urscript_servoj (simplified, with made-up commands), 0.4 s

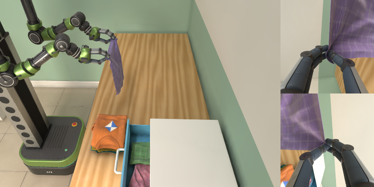R joints -15 -6 128 -3 -81 7, 584 -105 1129, 98 15 -16, 16 -1 99, 0, tips 0 -2 144, 12 3 147, -12 4 147. L joints -11 -8 127 0 -78 3, 585 130 1116, 97 -15 -16, -17 -1 -99, 0, tips 0 3 145, 12 -3 147, -12 -3 148. Torso joints 723. Base. Camera 804 -1090 1765, -3 74 -67, 100 3 -1
right: servoj([-0.2689, -0.1118, 2.2342, -0.0563, -1.4113, 0.1205])
right: rq_move(255)
right: set_thumb([0.000, -0.002, 0.144])
right: set_index([0.012, 0.003, 0.147])
right: set_middle([-0.012, 0.004, 0.147])
left: servoj([-0.1863, -0.1395, 2.2210, 0.0016, -1.3701, 0.0491])
left: rq_move(255)
left: set_thumb([0.000, 0.003, 0.145])
left: set_index([0.012, -0.003, 0.147])
left: set_middle([-0.012, -0.003, 0.148])
set_torso([0.723])
set_base([0.000, 0.000, 0.0000])

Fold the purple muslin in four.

right: servoj([-0.3975, -0.4284, 2.3839, -0.1676, -1.1973, 0.2564])
right: set_thumb([0.000, 0.020, 0.131])
right: set_index([0.012, -0.016, 0.137])
right: set_middle([-0.012, -0.015, 0.136])
left: servoj([-0.2816, -0.4645, 2.3552, -0.0816, -1.1232, 0.1453])
left: rq_move(254)
left: set_thumb([0.000, -0.021, 0.131])
left: set_index([0.012, 0.015, 0.137])
left: set_middle([-0.012, 0.018, 0.136])
set_base([0.000, 0.000, 0.0001])
